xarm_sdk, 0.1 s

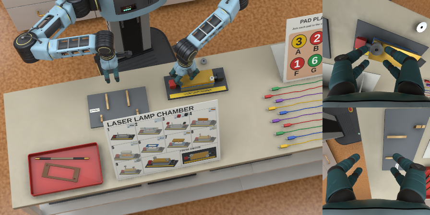R 350 -200 937, 0 0 -100, 98 -21 0, 70, tips 19 -43 131, 19 43 131, -19 43 131, -19 -43 131. L 464 70 892, 0 0 -100, -12 99 0, 34, tips 18 25 131, 19 -25 131, -19 -25 131, -19 24 131. Base. Camera 1239 -310 2625, -36 13 -92, 36 93 -1
right.set_servo_cartesian([350.3, -200.0, 936.9, 179.9, -0.1, 77.9])
right.set_gripper_position(533)
right.move_thumb(18.5, -42.9, 130.7)
right.move_index(18.6, 43.3, 131.1)
right.move_middle(-18.6, 43.1, 131.0)
right.move_ring(-18.6, -42.8, 131.0)
left.set_servo_cartesian([464.0, 69.9, 892.1, 180.0, -0.1, -172.8])
left.set_gripper_position(260)
left.move_thumb(18.2, 25.2, 130.6)
left.move_index(18.6, -25.1, 131.3)
left.move_middle(-18.6, -24.8, 130.8)
left.move_ring(-18.6, 24.3, 130.8)
base.move(0.0, 0.0, 0.0)

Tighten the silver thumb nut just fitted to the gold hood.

right.set_servo_cartesian([350.4, -200.0, 936.9, 179.9, 0.0, 77.9])
right.move_thumb(18.5, -43.2, 130.7)
right.move_index(18.6, 43.2, 131.0)
right.move_middle(-18.6, 42.8, 131.0)
right.move_ring(-18.6, -43.8, 131.0)
left.set_servo_cartesian([464.1, 69.8, 891.6, 179.9, -0.1, -173.3])
left.set_gripper_position(158)
left.move_thumb(18.2, 15.2, 130.6)
left.move_index(18.6, -20.2, 131.3)
left.move_middle(-18.6, -20.8, 130.8)
left.move_ring(-18.6, 20.3, 130.8)
base.move(0.1, 0.1, 0.0)
